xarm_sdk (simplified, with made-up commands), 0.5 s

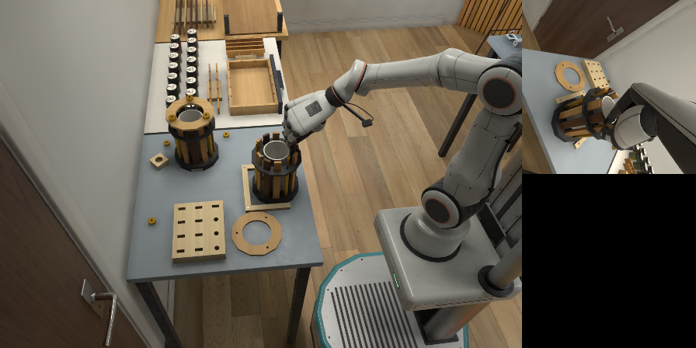R 406 -340 1024, 20 -33 -92, 91 40 6, 0, tips 22 54 176, 23 79 178, 9 64 89, -14 61 80, -31 59 72. Base. Camera 618 544 1950, -8 -63 -77, -99 12 0
arm.set_servo_cartesian([406.2, -339.7, 1023.8, 176.4, 22.3, 112.3])
arm.set_gripper_position(0)
arm.move_thumb(21.7, 54.0, 176.3)
arm.move_index(22.9, 78.9, 177.9)
arm.move_middle(8.9, 64.1, 89.1)
arm.move_ring(-14.2, 61.4, 79.7)
arm.move_little(-31.0, 59.1, 72.2)
base.move(0.0, 0.0, 0.0)

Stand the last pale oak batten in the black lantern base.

arm.set_servo_cartesian([406.3, -339.1, 1022.3, 176.4, 22.4, 112.3])
arm.move_thumb(21.7, 52.9, 176.3)
arm.move_index(22.9, 80.9, 177.8)
arm.move_middle(8.8, 63.5, 89.5)
arm.move_ring(-14.6, 61.1, 79.8)
arm.move_little(-30.4, 59.0, 72.7)
